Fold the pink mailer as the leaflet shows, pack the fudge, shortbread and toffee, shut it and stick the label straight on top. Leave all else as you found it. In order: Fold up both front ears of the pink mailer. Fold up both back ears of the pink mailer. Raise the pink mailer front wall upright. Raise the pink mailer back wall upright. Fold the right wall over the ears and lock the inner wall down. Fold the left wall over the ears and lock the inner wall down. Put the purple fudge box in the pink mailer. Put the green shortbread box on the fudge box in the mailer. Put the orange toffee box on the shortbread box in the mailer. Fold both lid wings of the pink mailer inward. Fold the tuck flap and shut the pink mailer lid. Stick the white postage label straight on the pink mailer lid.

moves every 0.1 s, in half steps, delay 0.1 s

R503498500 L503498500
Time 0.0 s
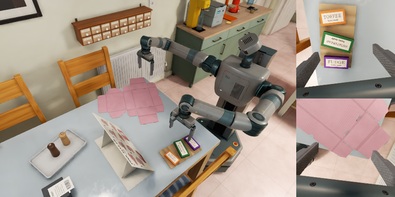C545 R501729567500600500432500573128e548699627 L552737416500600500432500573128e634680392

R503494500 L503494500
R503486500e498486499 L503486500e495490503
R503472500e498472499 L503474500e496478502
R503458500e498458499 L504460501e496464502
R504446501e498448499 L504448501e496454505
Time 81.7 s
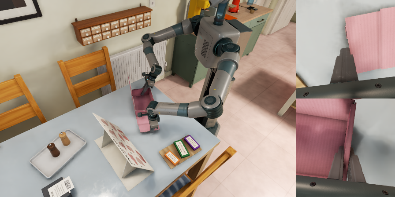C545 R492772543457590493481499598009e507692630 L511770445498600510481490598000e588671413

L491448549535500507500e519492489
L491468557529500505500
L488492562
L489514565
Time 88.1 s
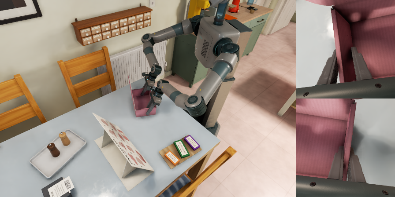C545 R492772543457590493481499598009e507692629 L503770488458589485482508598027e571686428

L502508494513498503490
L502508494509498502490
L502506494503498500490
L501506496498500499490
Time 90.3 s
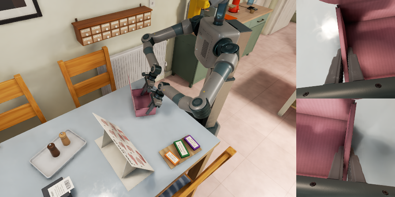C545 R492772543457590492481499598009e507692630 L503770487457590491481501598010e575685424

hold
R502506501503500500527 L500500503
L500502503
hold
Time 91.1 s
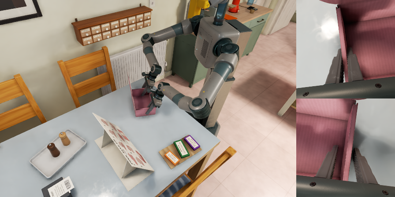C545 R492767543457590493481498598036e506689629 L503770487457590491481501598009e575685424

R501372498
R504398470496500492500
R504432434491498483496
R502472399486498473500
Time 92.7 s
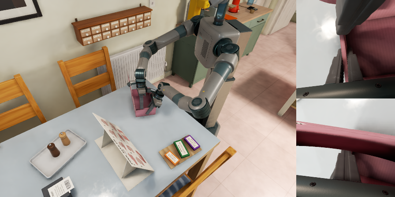C545 R493756485503595469483531594000e512687589 L503770487457590491481501598009e575685424

R499534507 L502498504498500499509
hold
R501532506
hold
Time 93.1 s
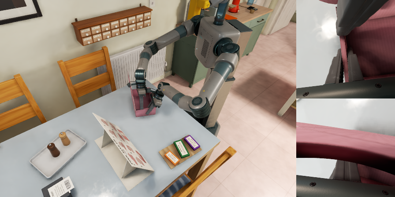C545 R493757485503595468483532593000e512687589 L503770487457590491481501598010e575685424

hold
hold
hold
R499488507 L500498503499500502526
R498450512503504502510
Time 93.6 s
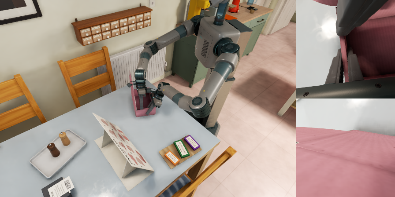C545 R493757485503595468483532593000e512687589 L503770487457590491481501598010e575685424

R495432529504516501507
R491430547506528499508 L502488504
R489448565510538498500 L503448505
R487460571510542498506 L503406502
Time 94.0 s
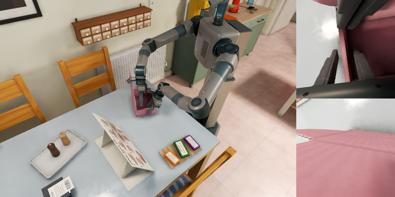C545 R492748490500596471493529595006e508682595 L503770487457590490481501598036e575684424

R484464572510542498500 L503376500
R485468570510542498503e487488538 L511374493500504497505e502430478
R484468572511542496500 L537410473498514493500e530432463
R484466572511544496503 L563454450494528488504
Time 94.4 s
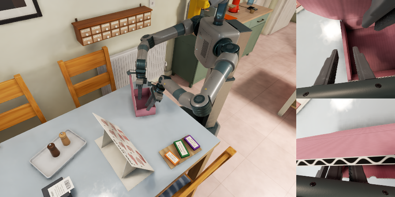C545 R489742502495597477518524596013e505679603 L504750486457590491483502598041e576673420

R484466572511544496500 L588490432494538485500
R485466570510544498504 L597502424493542484504
R487468571510542498500 L598504422494542482500
R485466573510542498503 L598506422494544482504
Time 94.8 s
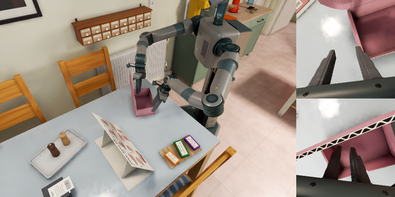C545 R486737513492598484542518589020e503675609 L517748475463593496504506600049e594666409

R485466573511542496500 L597506424494544482500
R485466573511544496503 L598506422493544484505
R487466571511544496500 L598504422493542484500
R488468572511544496503 L599504421493542484504
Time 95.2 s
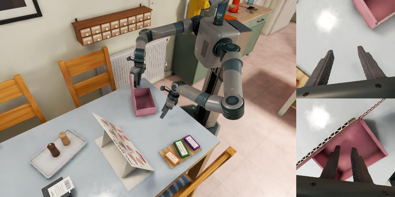C545 R483731525491599492564512576026e502672615 L534749461472596501530508595058e614661403

R488466572510542498500 L599504421494544482500
R488466572510542498504 L599504421493544484504
R485466573510542498500 L598504419493544484500
R487466571511544496503e493458528 L599504421491544483504
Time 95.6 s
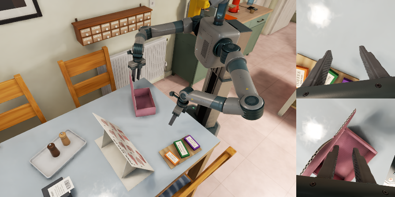C545 R481726537491600500581507558033e501668621 L550750448482598503554507584066e633658401

R487466571511544496500e493448531 L599504418492544481500
R487466571511544496503e493434531 L599504418492544481505
R488466572510542498500e497446533 L598506419493542484500
R483468569510540498500e497448526 L594512424493540484500
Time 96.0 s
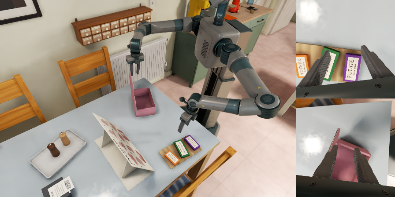C545 R478720549494599508593502536039e500659628 L567751433492600503574504567075e648655401

R458474549508532499500e498462506 L572542442494532488500e539498506
R436482526506522499500 L546570462496520492500e503512500
R441490509 L522564482498510496500
R466498501501504498500
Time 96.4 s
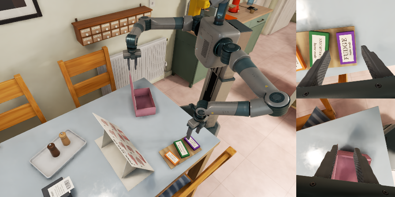C545 R471716557497599513598500518039e499654628 L578759424499600501585500553075e653655402

R490498502
hold
hold
hold
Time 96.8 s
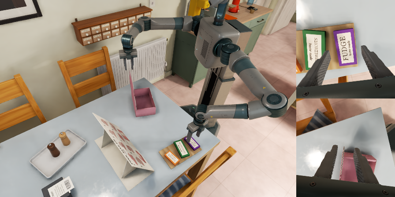C545 R468716556498599514598499518039e499653627 L579761423500600500585500552075e653656402

hold
L499500502
R500500503 L499500502
R500500503
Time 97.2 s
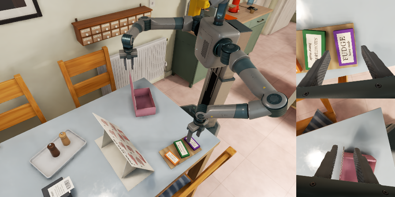C545 R468716556498599514598500518039e499653627 L579762423500600500585500553075e652656402

hold
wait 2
L502514501
L504530501
L506542499500502500500
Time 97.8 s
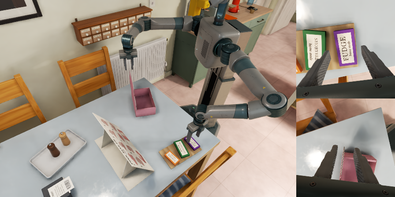C545 R468716556498599514598500518039e499654627 L579763423500600500585500553075e651656402

L504546501
L503546502
L503544502
L502528504
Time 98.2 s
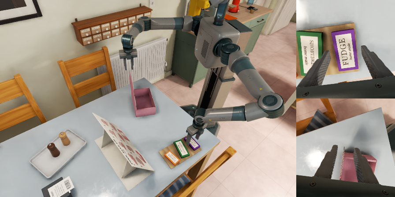C545 R468716556498599514598500518039e499654627 L579771423500600501586500552075e648658401

L502514501
L502502501
L502498501499500502495
hold
